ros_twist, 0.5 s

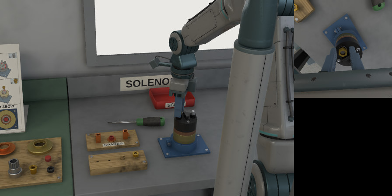R 484 145 139, 0 0 -100, 93 -36 1, 27. Base. Camera -546 326 730, 88 -7 -47, -6 -100 3

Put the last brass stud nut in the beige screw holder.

twist: {linear: {x: 0.000, y: -0.001, z: 0.000}, angular: {x: 0.01, y: 0.00, z: -2.07}}
gripper: {position: 0.027}
cmd_vel: {linear: {x: 0.000, y: 0.000}, angular: {z: 0.000}}
